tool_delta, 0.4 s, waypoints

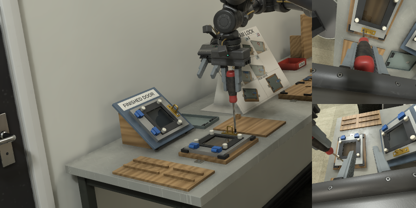R 129 366 1624, -45 54 -71, -85 0 53, 38. L 194 388 1497, -1 100 2, -81 -2 59, 30. Base. Camera 560, -3 27 96, 99 11 0

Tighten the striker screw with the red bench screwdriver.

R500501500 L500502502500498610470 B500500500
